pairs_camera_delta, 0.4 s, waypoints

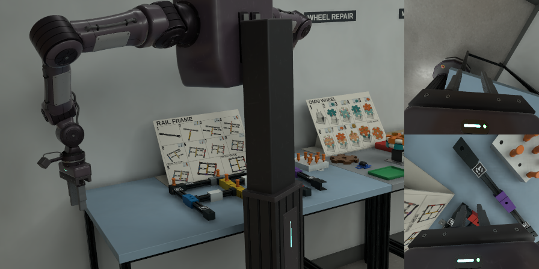R 291 70 1971, 5 98 21, 94 2 -34, 25. L -359 200 1307, 6 98 21, -65 -13 75, 44. Base. Camera 602, -6 -98 -21

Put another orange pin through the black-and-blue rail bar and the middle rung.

R: position x=+138 y=-8 z=+67 rotation rx=+0.1 ry=+0.0 rz=+0.0 | L: position x=+0 y=+0 z=+0 | base forward=+0 left=+0 turn_left=+0.0
